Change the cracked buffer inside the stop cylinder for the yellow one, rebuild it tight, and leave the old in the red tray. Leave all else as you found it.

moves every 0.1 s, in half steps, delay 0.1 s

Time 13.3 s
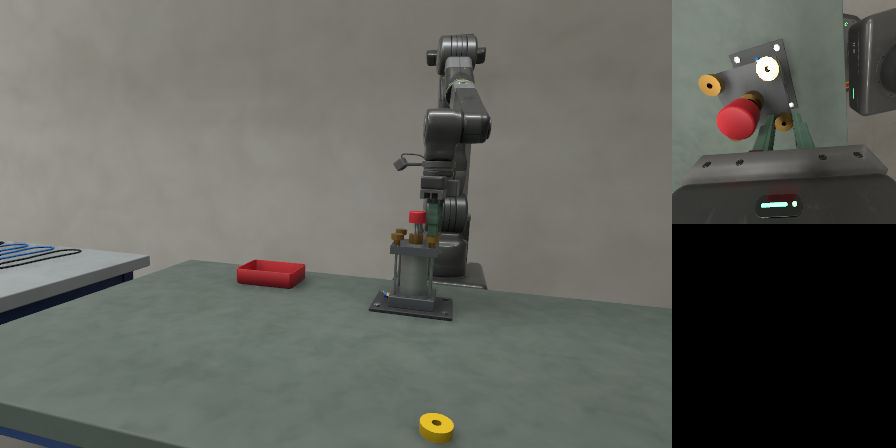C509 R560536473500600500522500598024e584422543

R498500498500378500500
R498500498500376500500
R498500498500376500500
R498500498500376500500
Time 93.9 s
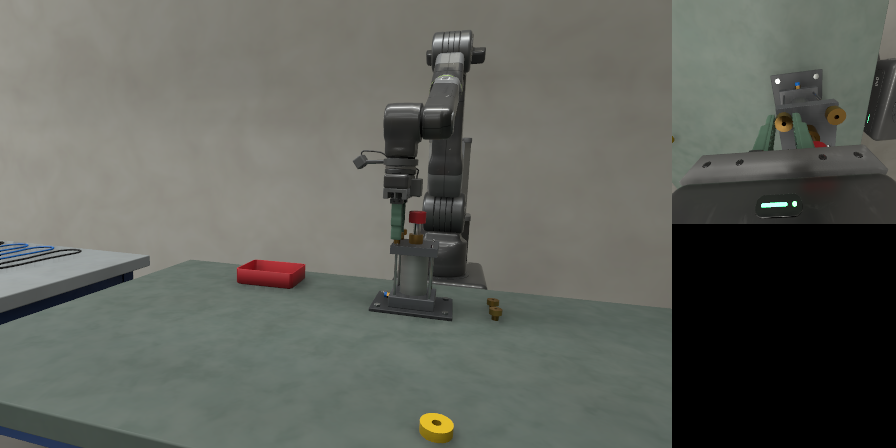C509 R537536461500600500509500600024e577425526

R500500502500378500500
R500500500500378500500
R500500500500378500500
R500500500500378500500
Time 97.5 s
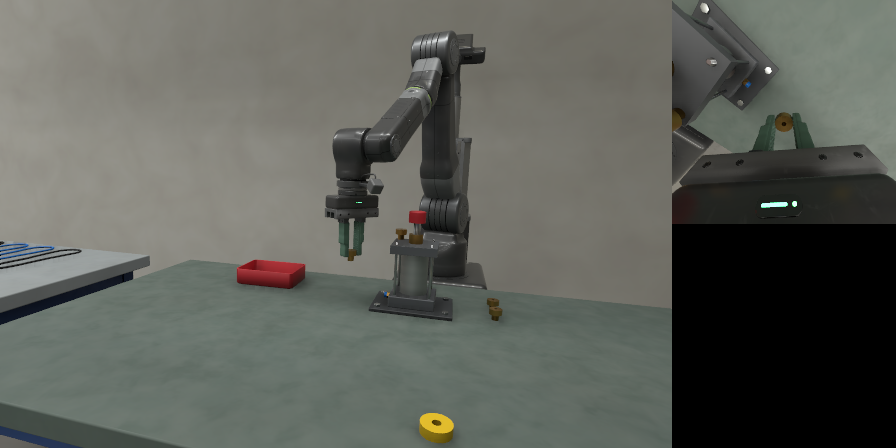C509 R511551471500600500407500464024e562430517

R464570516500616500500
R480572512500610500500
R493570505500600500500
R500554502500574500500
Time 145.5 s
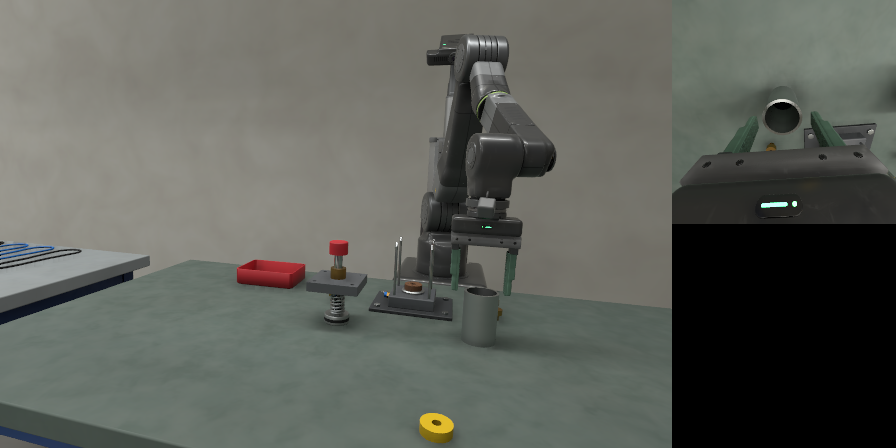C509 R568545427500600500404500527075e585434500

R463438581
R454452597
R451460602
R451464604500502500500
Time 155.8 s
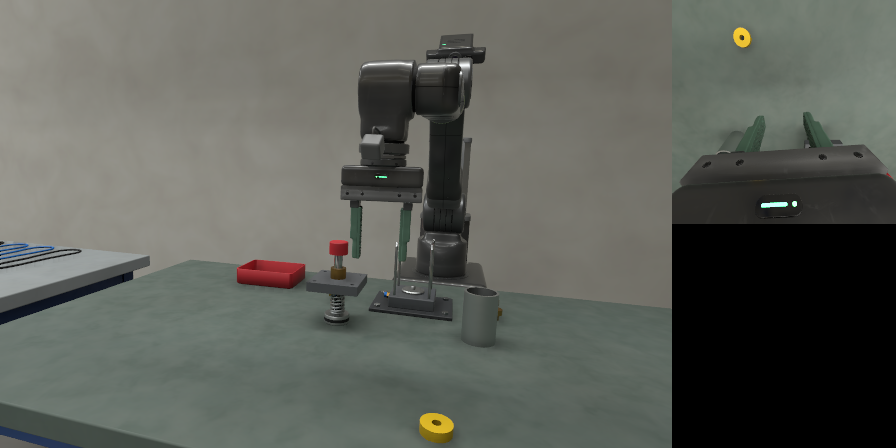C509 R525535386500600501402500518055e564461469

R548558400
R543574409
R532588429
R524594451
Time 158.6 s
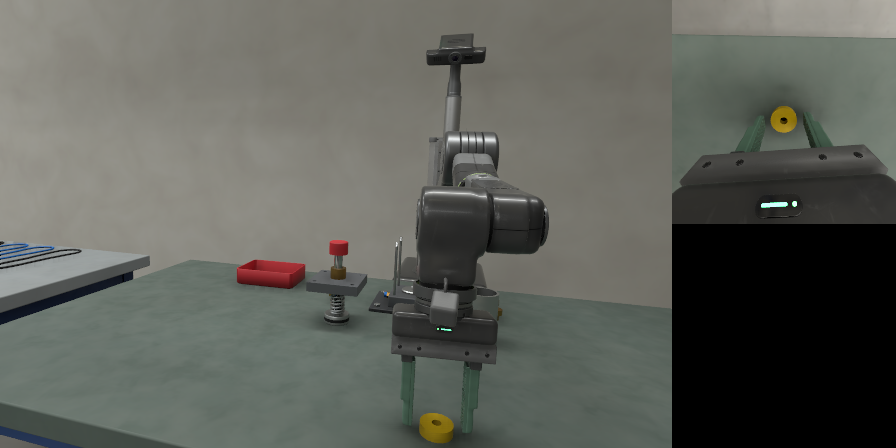C509 R535574358498600491401500517055e568494449

hold
R500498502498500500473
hold
hold
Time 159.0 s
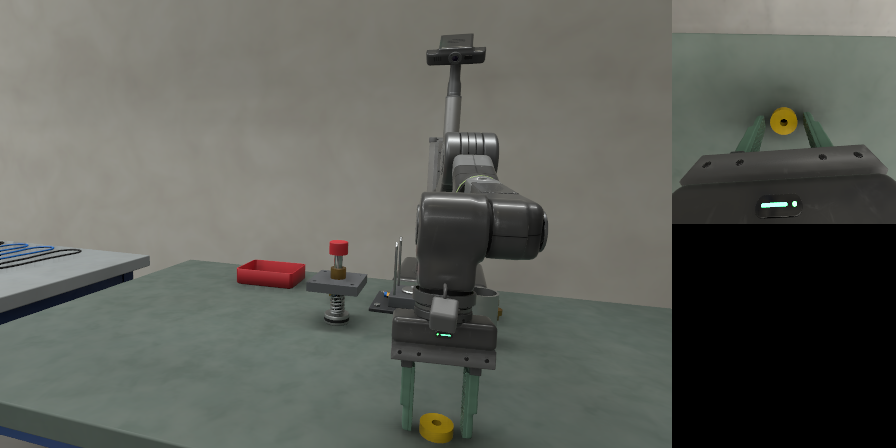C509 R535574358498599490401500517055e568493449

hold
hold
hold
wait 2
R501488508
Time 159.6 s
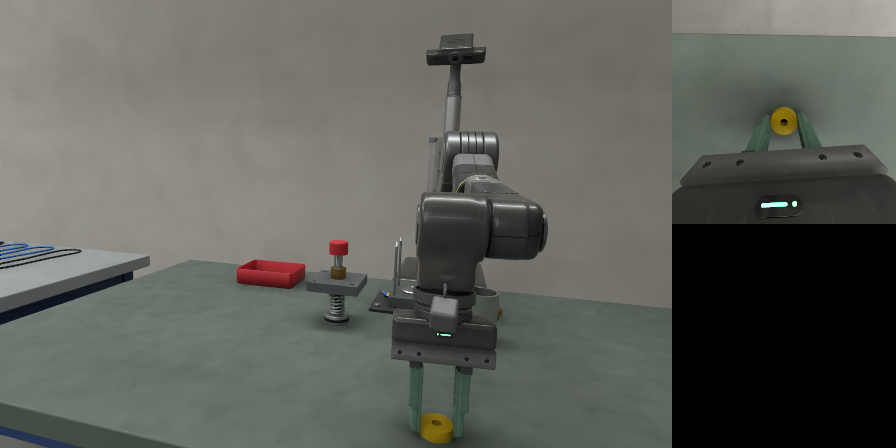C509 R535574358498599490401500517036e568493449

R502478514
R505480528
R507494539
R506508534
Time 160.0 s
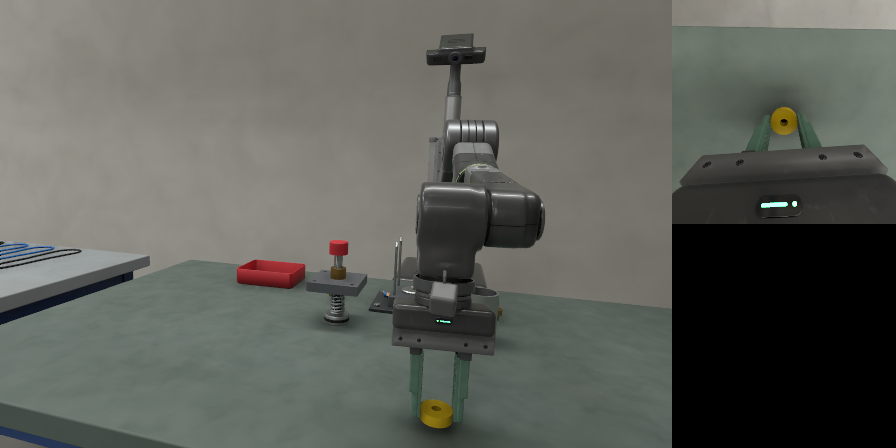C509 R536571364498599489401500517036e568485453

R503516520
R501514508502500500500
R501504504502500500519
hold
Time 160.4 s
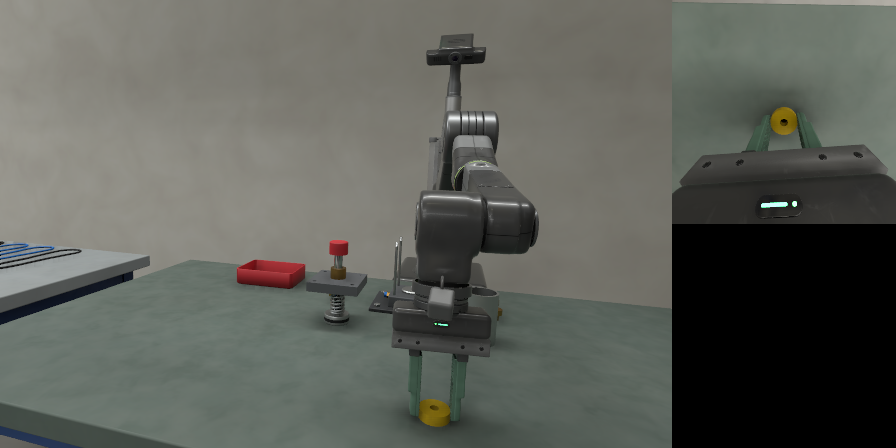C509 R536574366498600490401500517036e568484453

hold
hold
hold
hold
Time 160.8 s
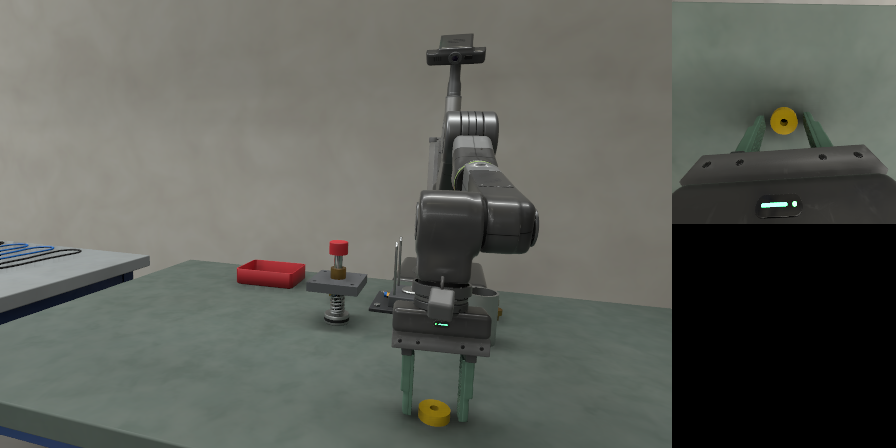C509 R537574366498600491401500517055e568484453

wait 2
R500498502504500499500
R500496502510500498500
R500498502514500498500
R500502502512500498500
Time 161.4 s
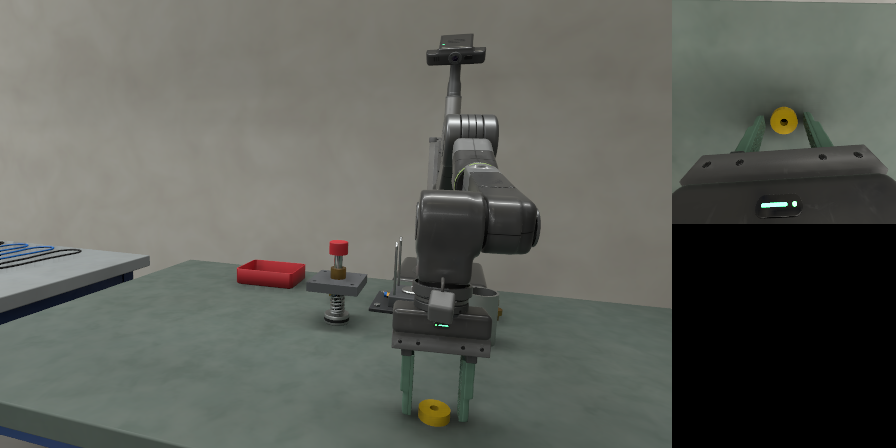C509 R537573366499600495401500517055e568488451

R501504504508500499500
R501500504502500500473
hold
R500496502500498500500
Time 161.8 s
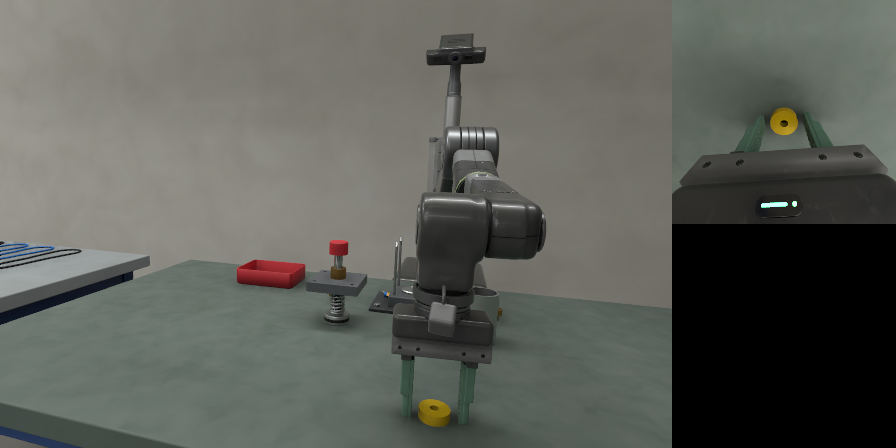C509 R537574366500600500401500517055e568491450

hold
hold
hold
hold
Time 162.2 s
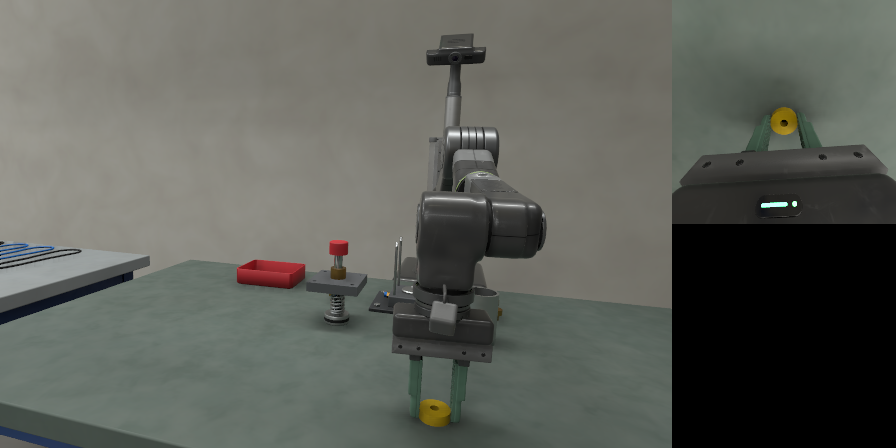C509 R537574366500600500401500516036e568491450

hold
R500482502
R501462506
R502434526
R507416550500502500500
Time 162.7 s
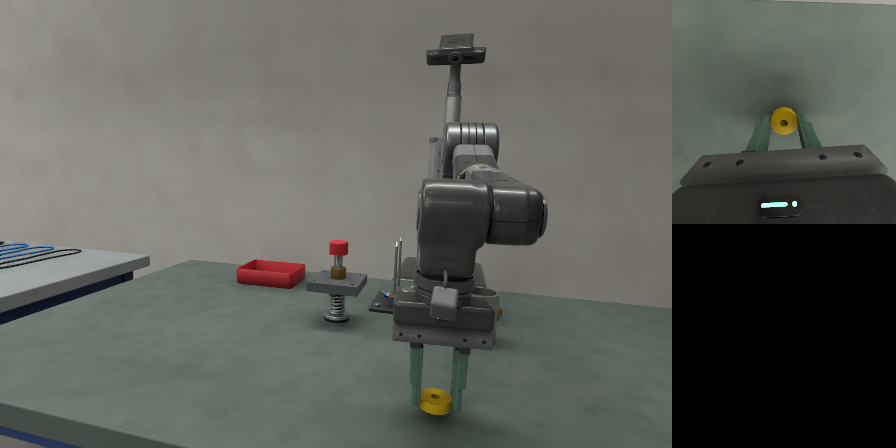C509 R537567368500600500401500516036e568485453

R509410576
R513424597500504498500
R515438611
R516448617502504500500
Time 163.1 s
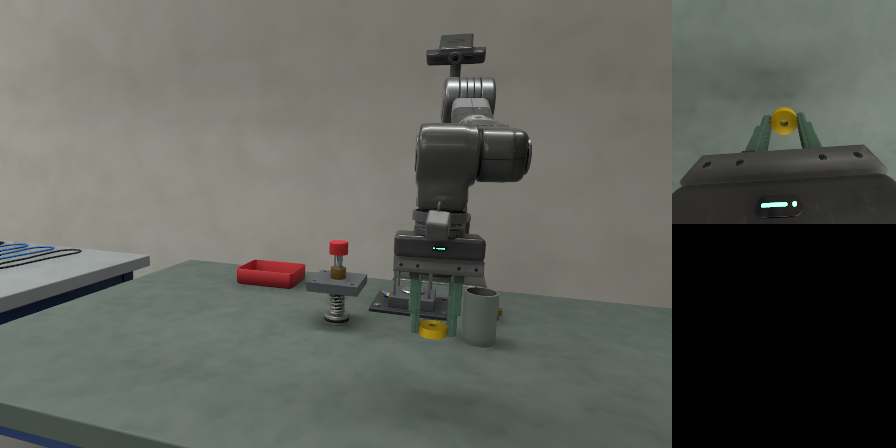C509 R539549390500600499402500519036e570460469

R516456619
R517462621502504500500
R515466623502504500500
R516466625500504500500
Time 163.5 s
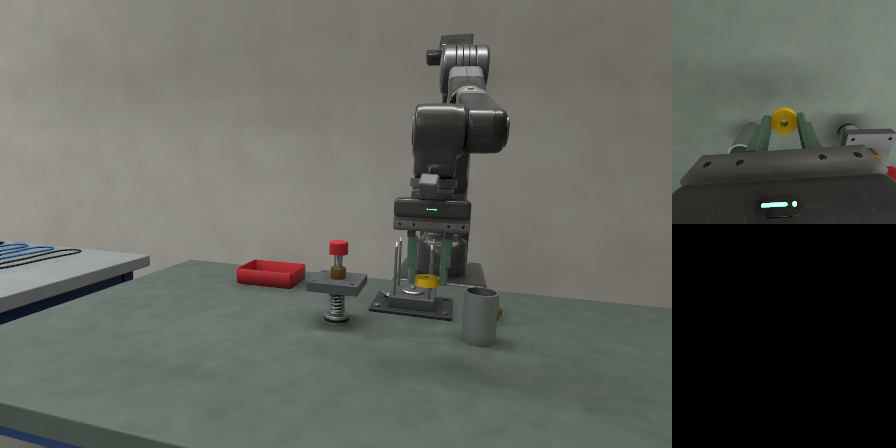C509 R542541416500600500402500521036e573441489

R517468623500504500500
R517468623502504500500
R517468623502504500500
R517468623502504500500
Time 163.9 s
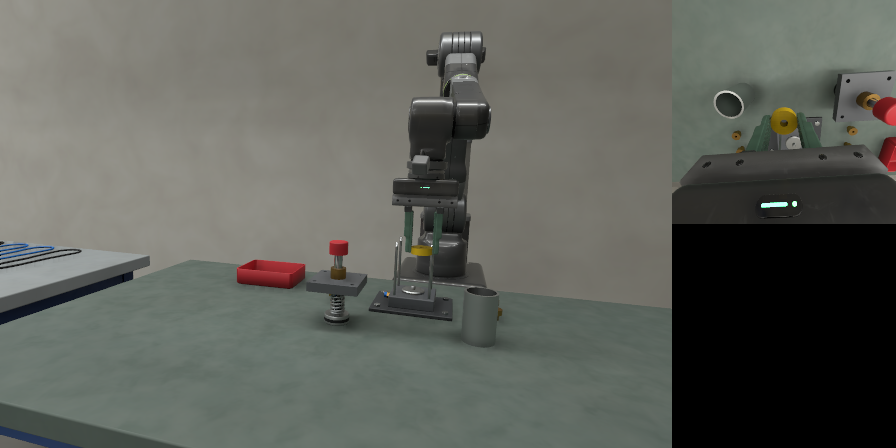C509 R545535439500600499403500524036e577429512

R517474623502504500500
R516486617502504500500
R512512595
R509538565500502500500
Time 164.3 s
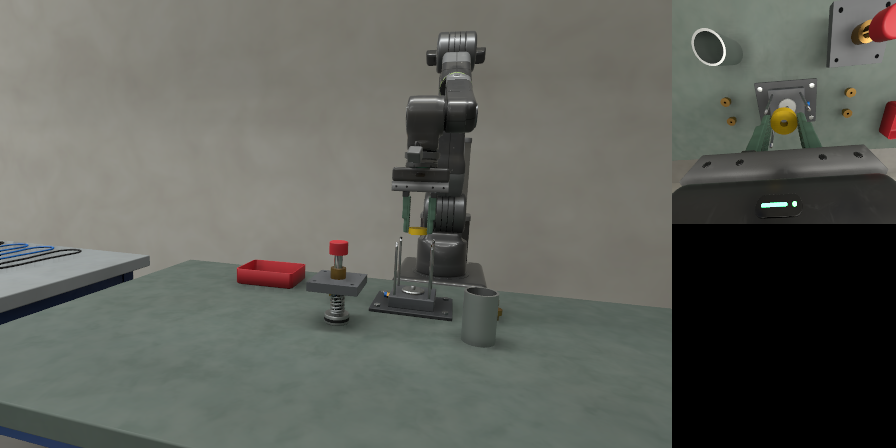C509 R548533463500600500404500527036e581424533

R503566532
R501582508
R500590500
R500586500
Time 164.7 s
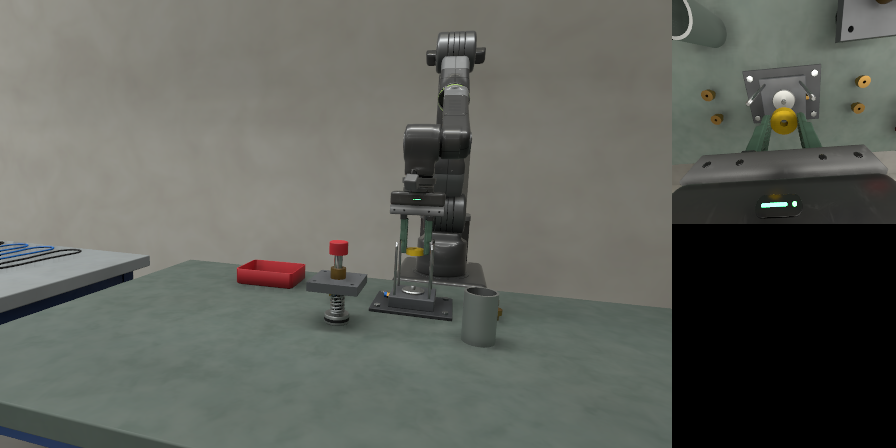C509 R549552467500600500404500527036e579425525

R500566500
R500544500
R500522502
R500508502
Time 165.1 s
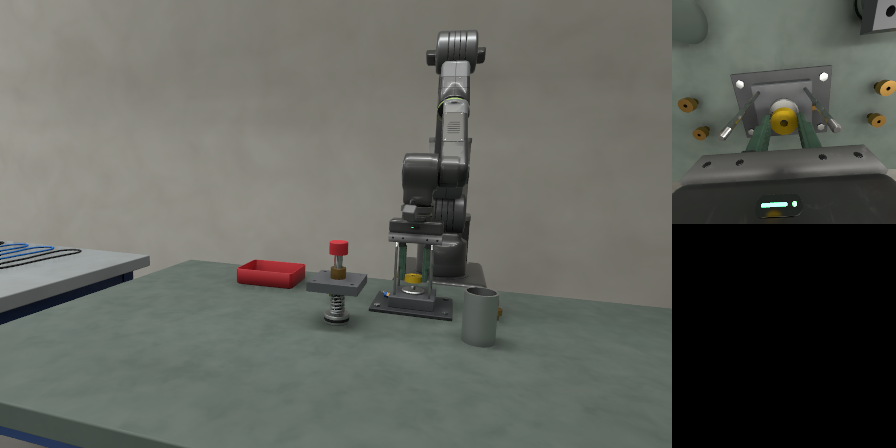C509 R548561467500600500404500527036e577428516

hold
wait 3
R502500500
hold
hold
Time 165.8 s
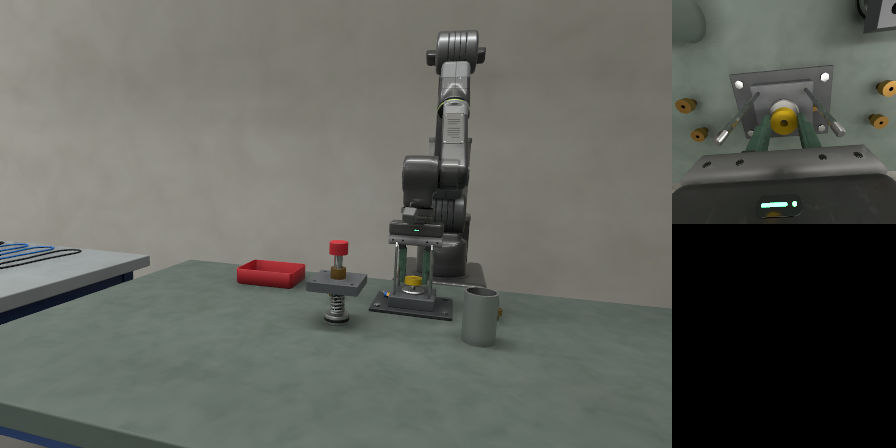C509 R549561467500600500404500527036e577428515

hold
R500500500
R500502500
R500504500
R500508502
R500510502
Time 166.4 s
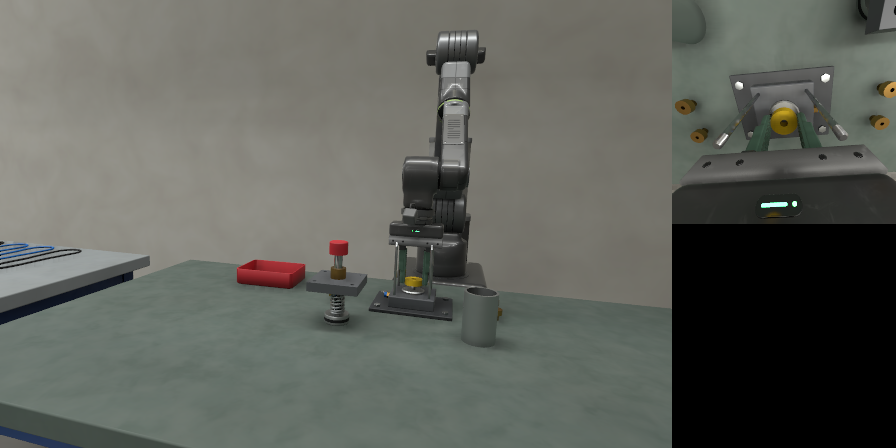C509 R549562467500600500404500527036e576429514

R500512502
R500510500
R500510500
R500508502
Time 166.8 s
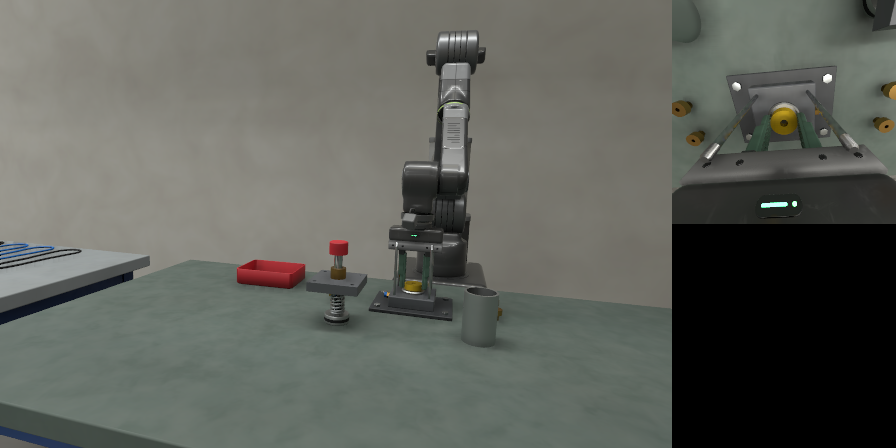C509 R549564467500600500404500527036e576429512

R500500502
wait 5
R500500502500500500512
R500500502500498500500
hold
hold
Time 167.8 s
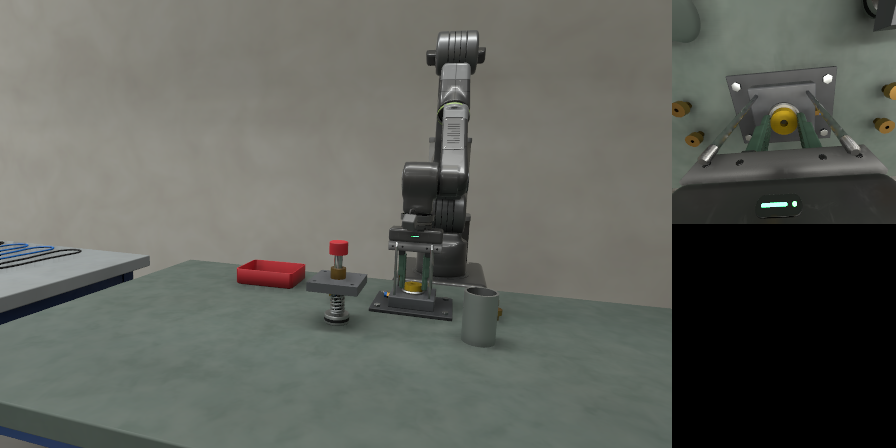C509 R548564467500600500404500526036e576429512

hold
hold
hold
hold
R500482502500500500528
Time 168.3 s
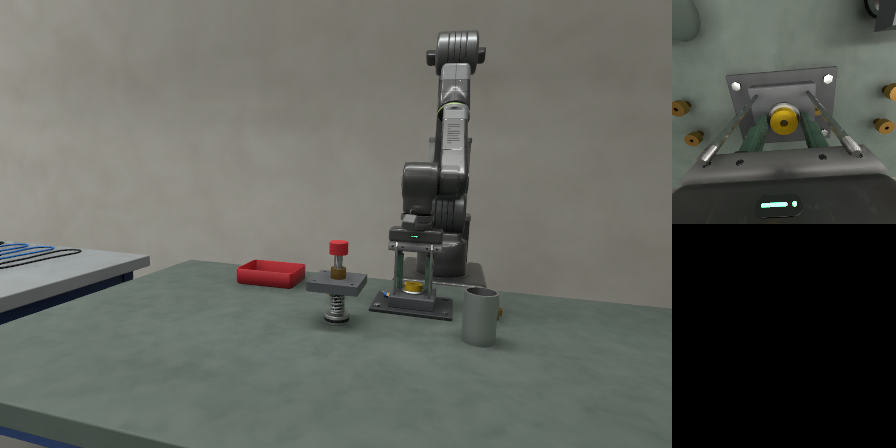C509 R548564467500600500404500526048e576429512

R500460502
R500426502
R500400500
R502386500
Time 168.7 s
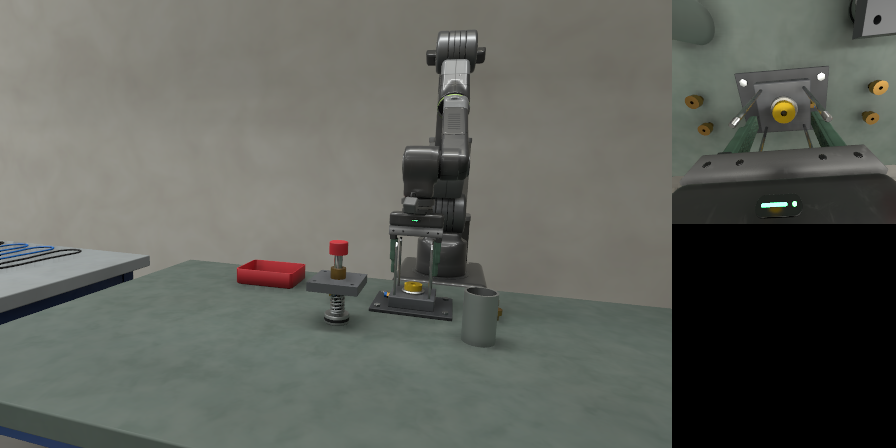C509 R548550467500600499404500526076e579425525

R505390493502500500500
R517418469
R530454438
R543492409
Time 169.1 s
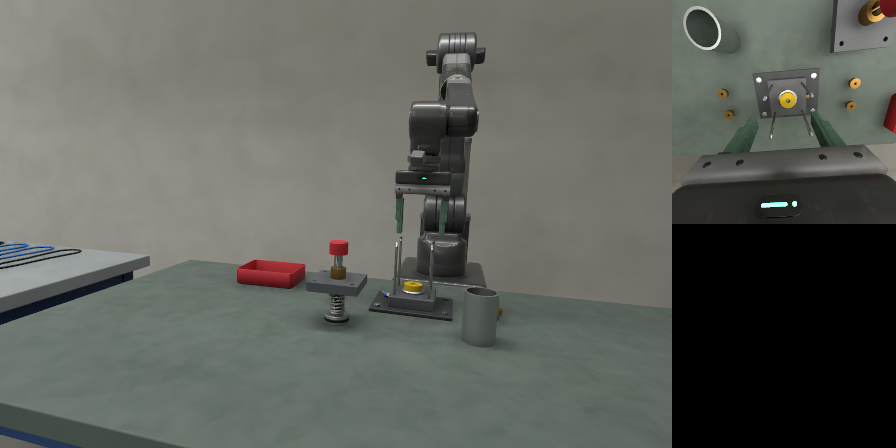C509 R552532460500600500404500526076e582424532

R551514394
R554524387500502500500
R554528389
R549540398
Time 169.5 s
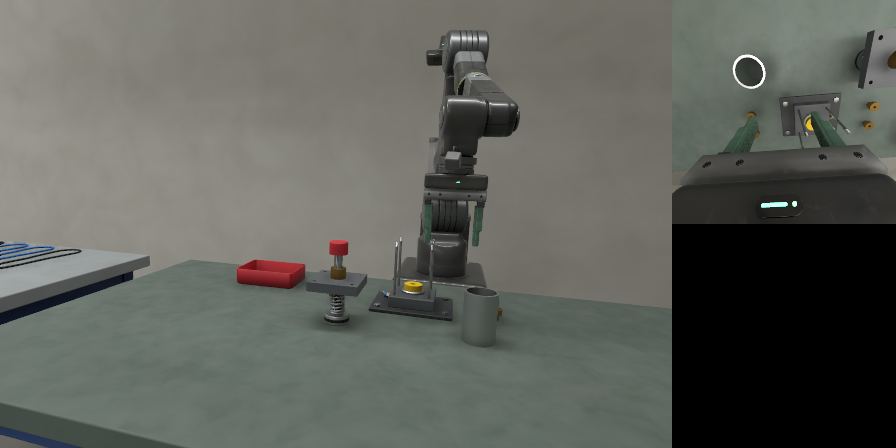C509 R563536437500600501404499527076e583429513

R542550414
R527548445
R512538476
R501522496
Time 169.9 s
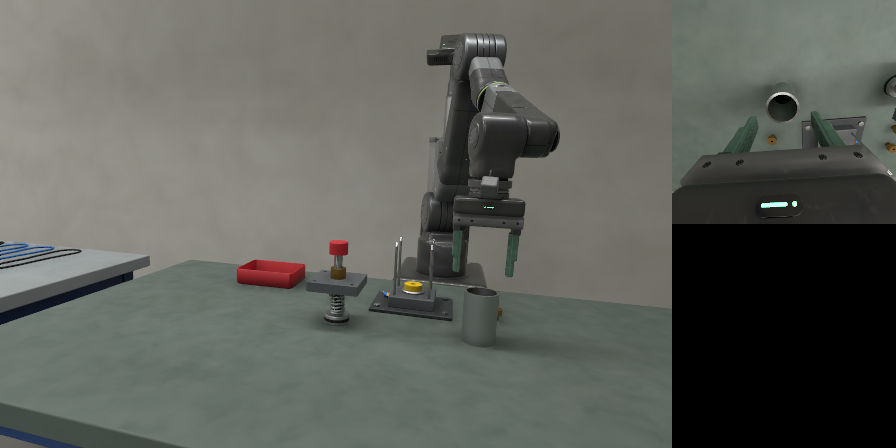C509 R570546424500600501404499527076e585435499

hold
R500500502
hold
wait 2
R498512500
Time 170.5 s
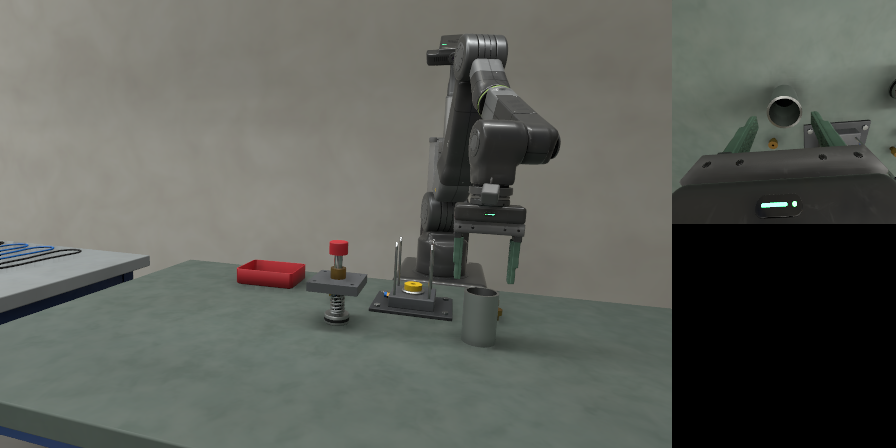C509 R570547424500600500404500527076e585435498

R498526500
R500540500
R500546502
R500542502
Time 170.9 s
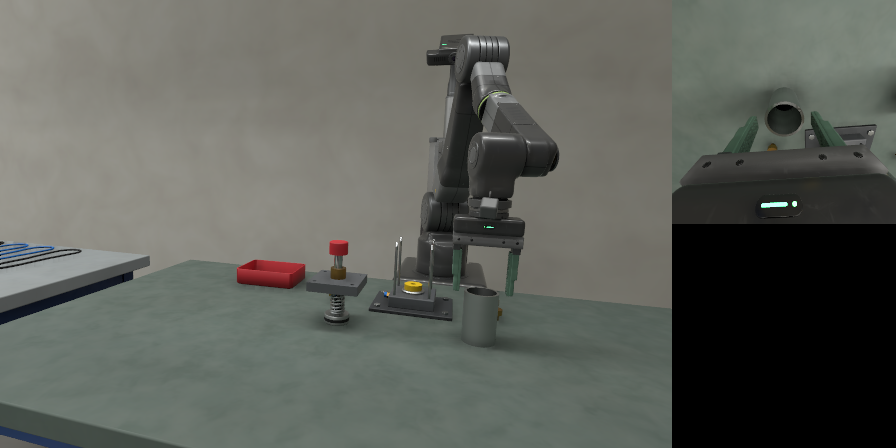C509 R570555424500600501404500527076e585438494

R500532502
R501516504
R500504502500500500460
R498498502500498500460
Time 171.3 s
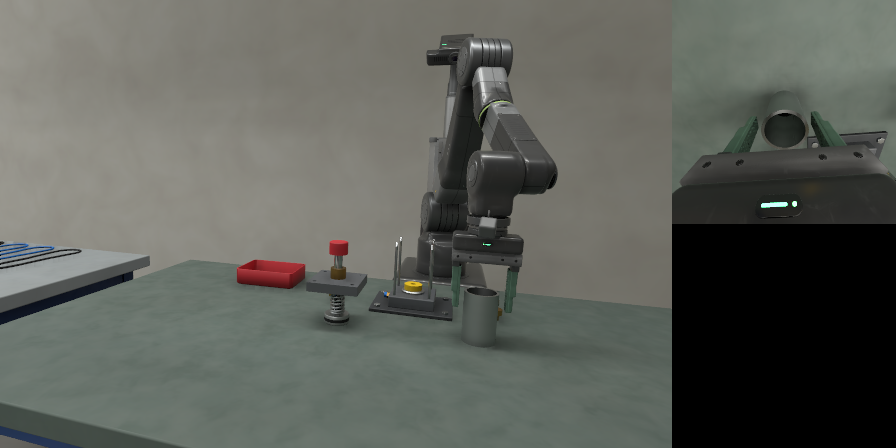C509 R570559424500600501404500527076e586439491

R498498502500498500460
hold
R500498502
hold
hold
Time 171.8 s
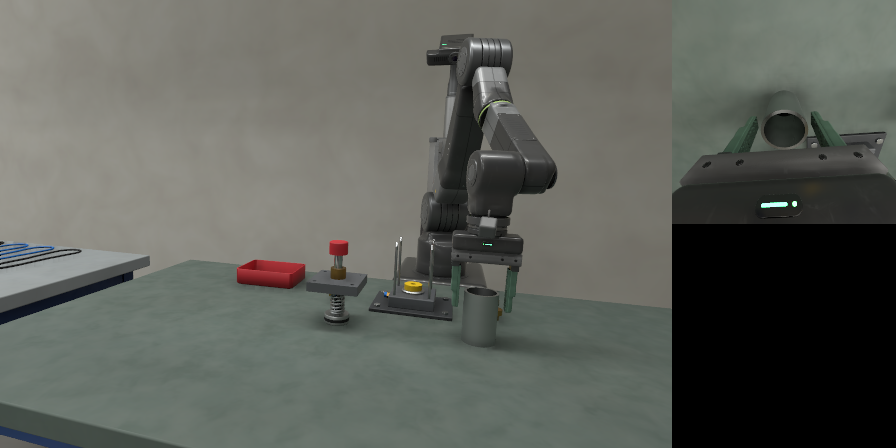C509 R570559424500600501404500526068e586439491

R500498502500500500460
R500500502500500500490
R500500502500500500490
R500500502498500500490
hold
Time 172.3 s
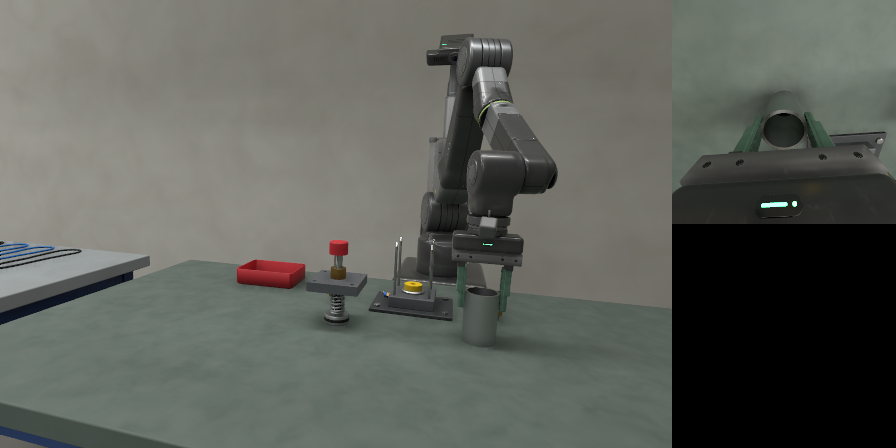C509 R570559424500600500404500526057e586439491

R500500502500500500500
hold
hold
R500482502
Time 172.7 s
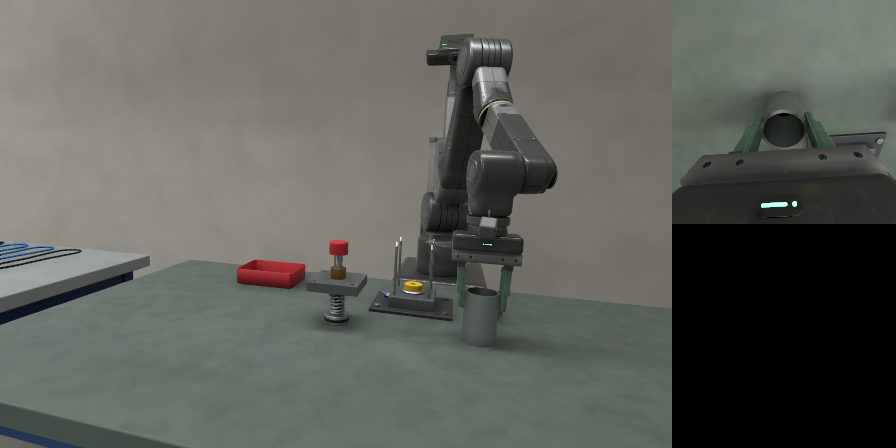C509 R570559424500600501403500526057e585439491

R498458502
R497422507
R494394513
R488378524
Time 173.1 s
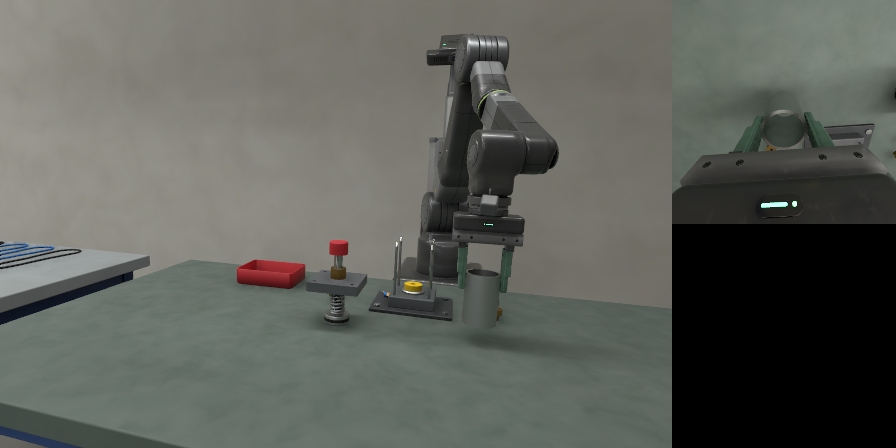C509 R569545425500600500403500526057e585434500

R481380540
R472392562
R463410581
R454436599
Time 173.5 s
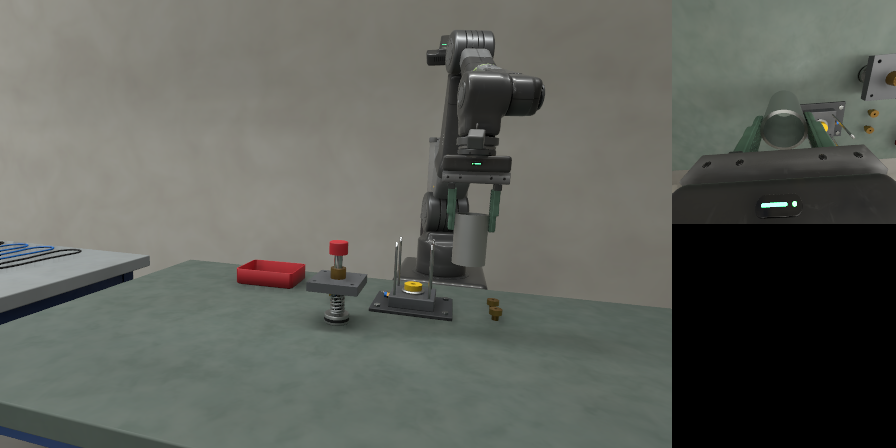C509 R564522437500600500404500526057e583426520

R448458610500502500500
R445480617
R448498612
R462528584
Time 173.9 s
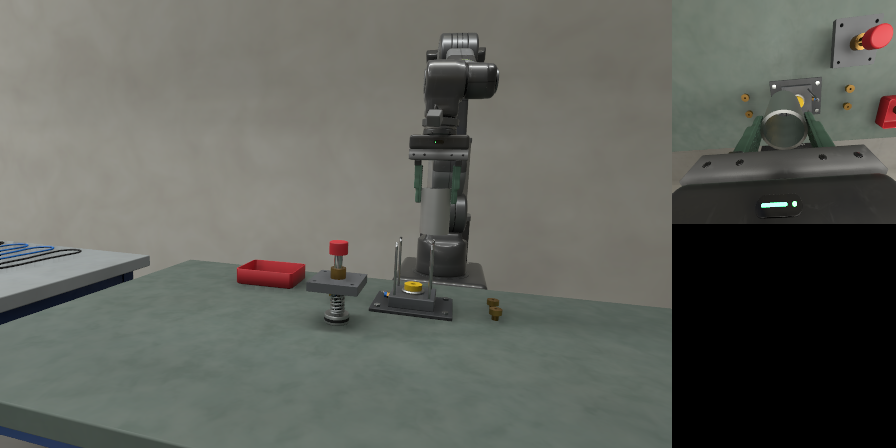C509 R552517460500600500404501527057e583423540

R477556553
R488578524
R495588507
R500592500
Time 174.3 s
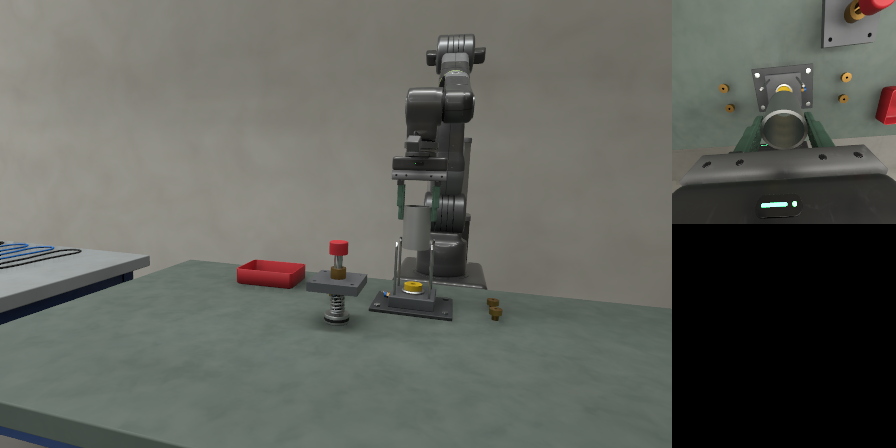C509 R548532467500600500404500527057e582423537

R502588500
R502570502
R500548502
R500522502
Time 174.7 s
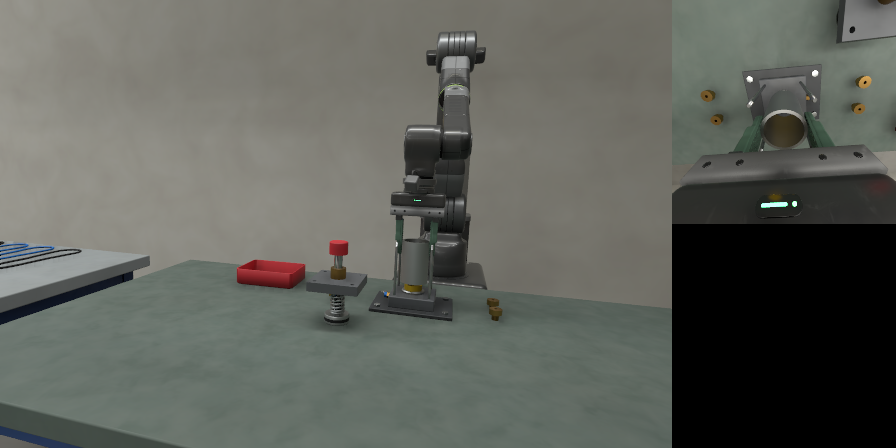C509 R549547467500600500404500527057e579425527

R500506502
hold
hold
R500498500
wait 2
R500500500
R502502500
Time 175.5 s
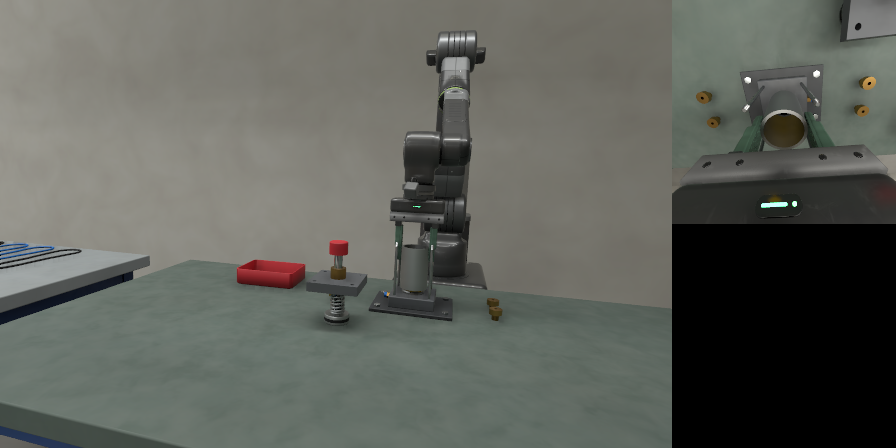C509 R549549467500600500404500527057e579425525

R502506500
R500508500
R500508502
R500508502
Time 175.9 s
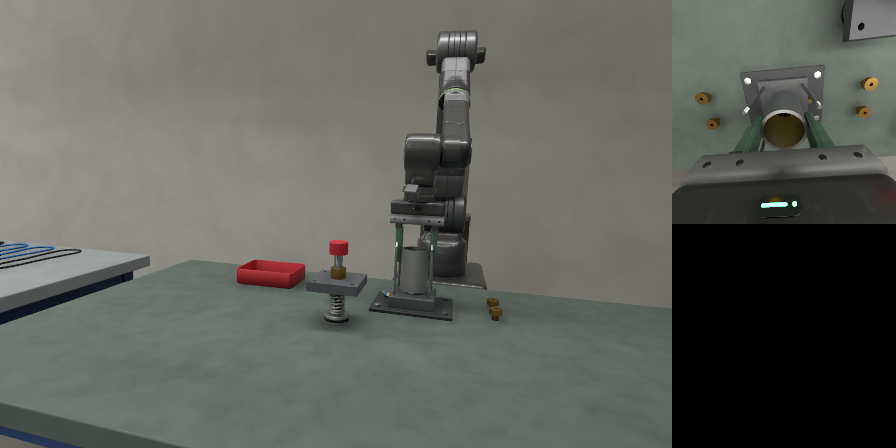C509 R549550467500600500404500527057e579425524

R500508502
R500508502
hold
R500498502
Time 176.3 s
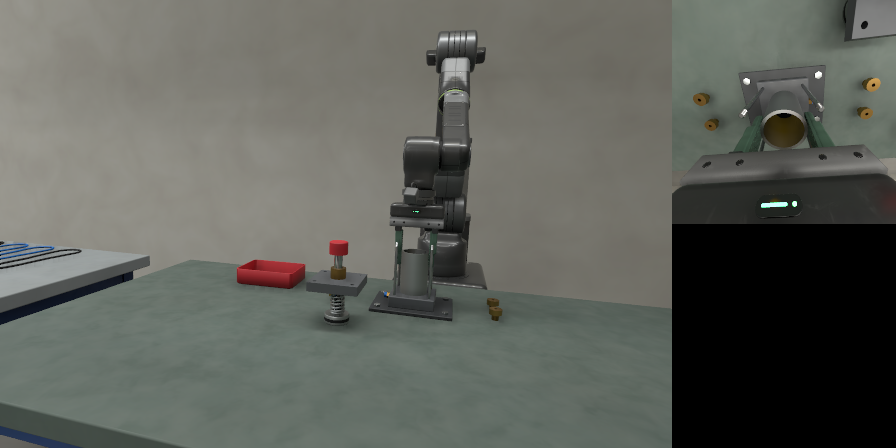C509 R549551467500600500404500527057e579426523

hold
hold
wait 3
R500500500500498500512
hold
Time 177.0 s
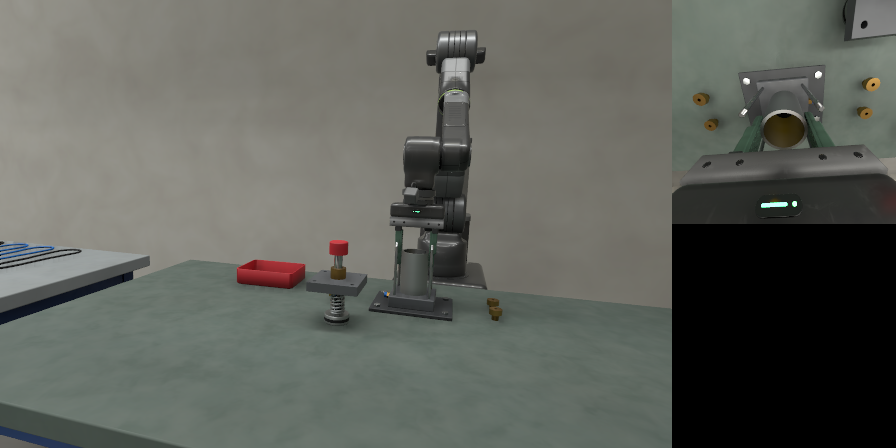C509 R549551467500600500404500527057e579426523

hold
hold
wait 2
R500484502500500500540
R500466502
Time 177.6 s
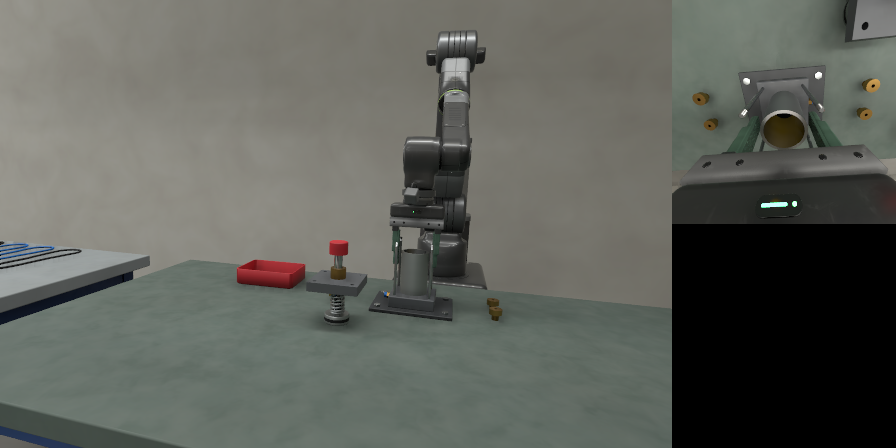C509 R549551467500600500404500526080e579425524

R500440502
R495422497
R475424486
R448440470
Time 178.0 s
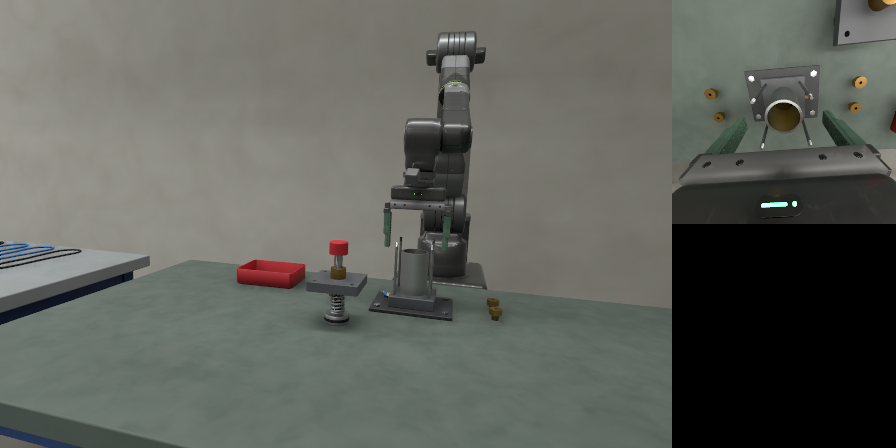C509 R548537466500600500403500526109e580424533

R421462455
R405480443
R398494440
R398500440
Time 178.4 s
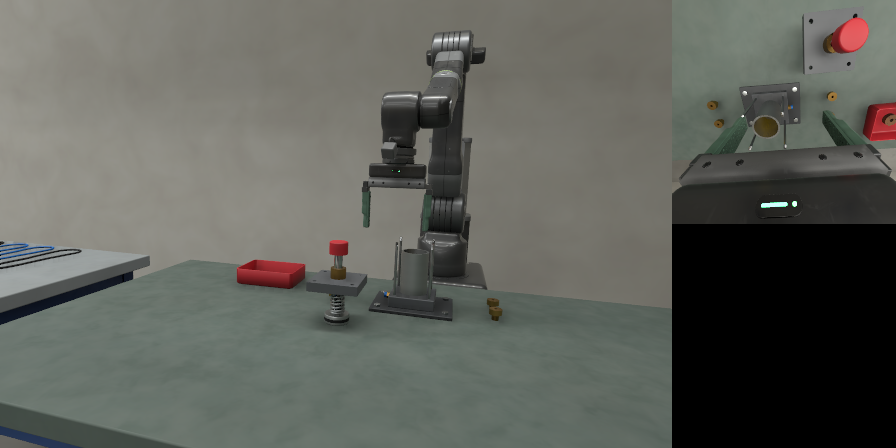C509 R530530456500600500404500526109e573427521

R403500444498502502500
R412500450
R437500464
R462500480
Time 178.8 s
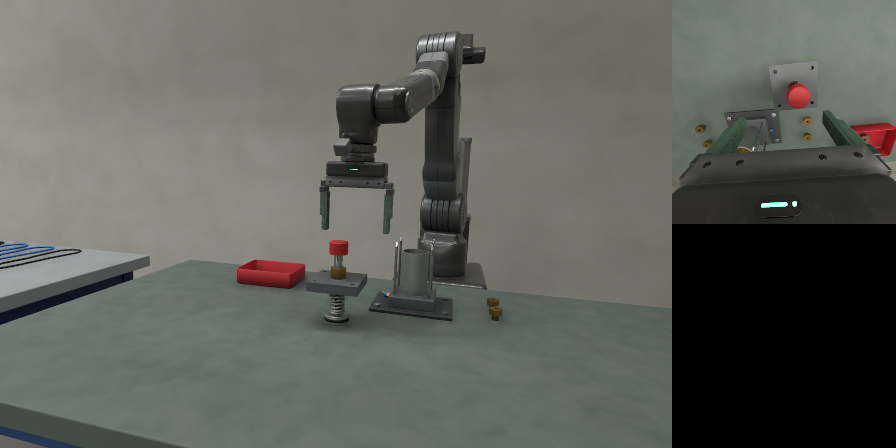C509 R511531444500600500404500527109e563433508

R485498493
R496498499
R502498500500500500500
hold
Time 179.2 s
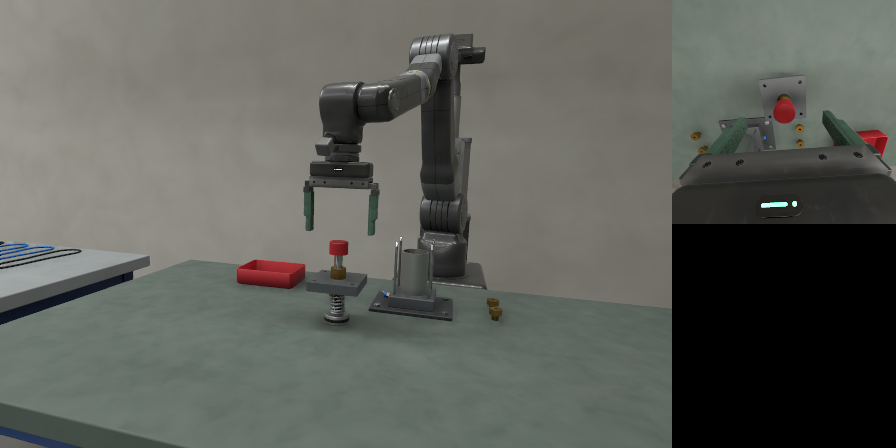C509 R507530442500600500404500527109e561434507

hold
hold
hold
R500510502
R500526502
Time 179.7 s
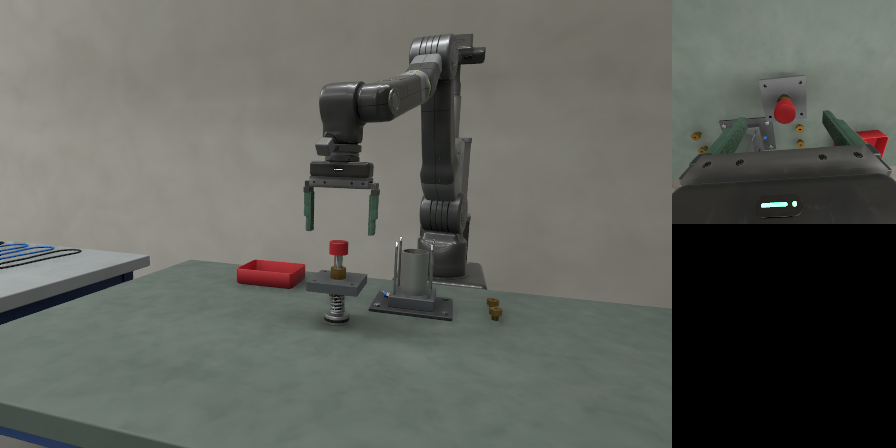C509 R507532442500600500404500527109e561434506

R500552502
R502572502
R502582502
R502578502
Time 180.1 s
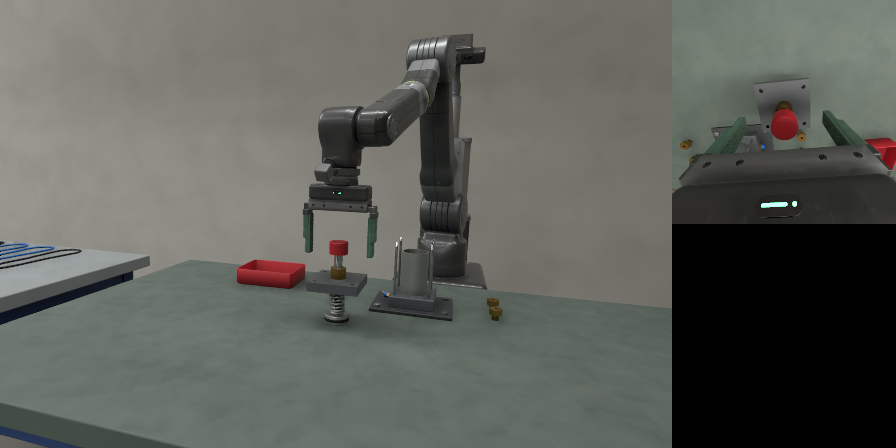C509 R507546441500600500404500527109e558437501

R500558502
R500536502
R502516502
R502504502500500500460
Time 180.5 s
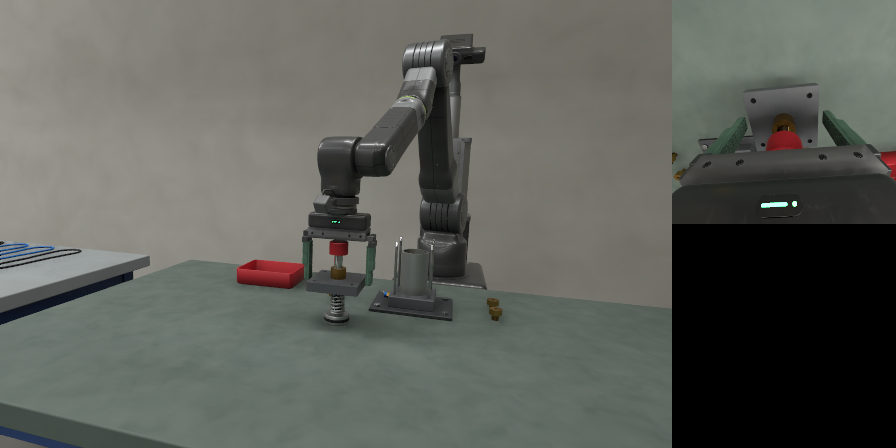C509 R507555441500600500404500527109e556440497

R502498502500498500460
R500498502500498500460
hold
R502498500500500500460
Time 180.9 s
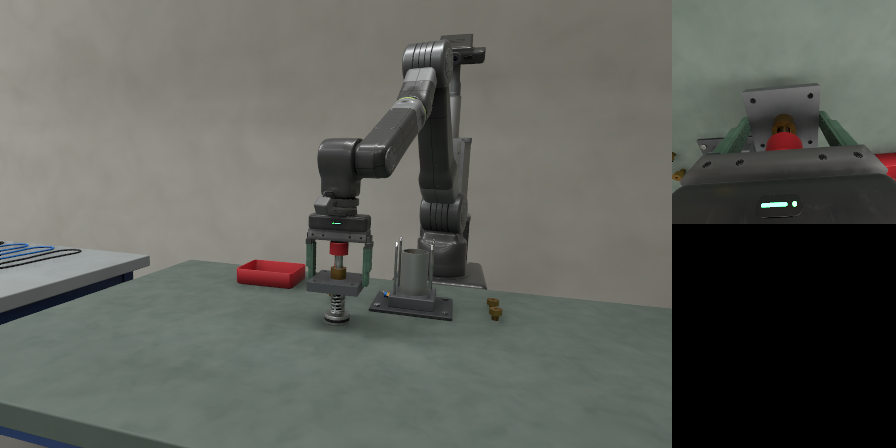C509 R507555442500600500403500526095e556440497

R502498500500500500490
R502498502500498500490
R500498502500498500490
hold
